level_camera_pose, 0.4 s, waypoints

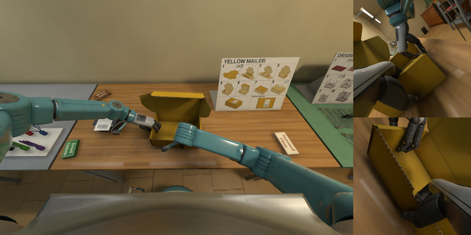R 31 572 231, 16 96 -25, -14 27 95, 0, tips 21 38 124, 20 51 123, 4 47 123. L -124 567 310, 24 97 0, -97 24 0, 5, tips 14 -41 123, 21 -60 125, 4 -61 124. Base. Head 0 55. Camera 593, 0 82 58, 100 0 0
R508643308516596475486527595000t500500500i500500500m500500500 L469642327524597500403524500005t500500500i500500500m500500500 B500500500 E500500

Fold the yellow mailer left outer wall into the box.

R508646308516595475486527595000t498520492i500494498m500497499 L469642326524597500403524498000t505484494i499507498m500507497
